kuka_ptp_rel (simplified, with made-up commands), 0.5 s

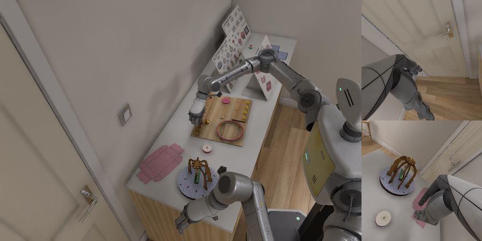R joints 42 82 -47 107 107 -51 -37, 594 -380 217, 3 2 -100, 46 89 3, 5, tips 16 35 134, 17 66 136, 6 47 80, -11 43 71. L joints 70 72 -50 137 65 -100 92, 569 249 414, 0 0 -100, -96 -29 0, 104, tips 9 10 133, 25 -112 135, 6 -113 135, -11 -113 131. Torso joints 802. Base. Camera 531 625 1310, 11 -68 -73, -99 -8 -7

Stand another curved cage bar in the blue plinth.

R: PTP_REL {A1 1.28, A2 -2.48, A3 3.10, A4 -23.07, A5 11.95, A6 -17.69, A7 -28.78}
R: GRIP(5.5)
